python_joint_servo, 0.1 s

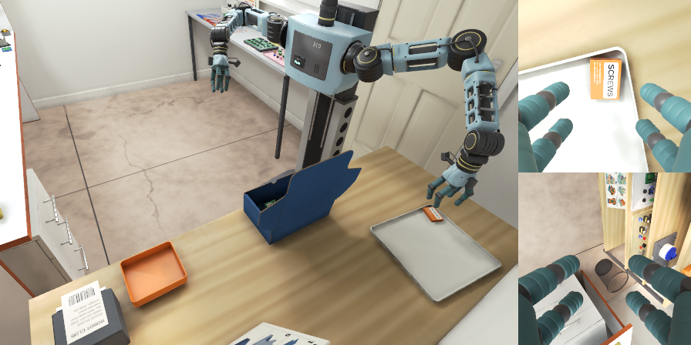R joints 86 100 -90 140 97 -53 -37, 379 -241 952, 35 45 -82, 18 83 53, 40, tips 19 -28 131, 19 28 131, -19 27 131, -19 -28 131. L joints 49 128 -90 95 116 -57 -72, 137 661 867, 0 0 -100, -86 50 0, 58, tips 18 37 131, 19 -37 131, -19 -37 131, -19 37 131. Torso joints 660. Base. Camera 1030 749 1513, -51 -55 -66, -76 64 5
right.servo_j([1.496, 1.754, -1.563, 2.440, 1.684, -0.926, -0.652])
right.gripper.move(0.040)
right.move_thumb(0.019, -0.028, 0.131)
right.move_index(0.019, 0.028, 0.131)
right.move_middle(-0.019, 0.027, 0.131)
right.move_ring(-0.019, -0.028, 0.131)
left.servo_j([0.863, 2.241, -1.579, 1.650, 2.021, -0.992, -1.257])
left.gripper.move(0.058)
left.move_thumb(0.018, 0.037, 0.131)
left.move_index(0.019, -0.037, 0.131)
left.move_middle(-0.019, -0.037, 0.131)
left.move_ring(-0.019, 0.037, 0.131)
torso.move(0.660)
base.move(0.000, 0.000, 0.000)

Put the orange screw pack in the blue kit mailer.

right.move_middle(-0.019, 0.028, 0.131)
left.servo_j([0.874, 2.233, -1.599, 1.640, 2.029, -0.981, -1.271])
left.gripper.move(0.055)
left.move_thumb(0.018, 0.031, 0.131)
left.move_index(0.019, -0.031, 0.131)
left.move_middle(-0.019, -0.032, 0.131)
left.move_ring(-0.019, 0.031, 0.131)
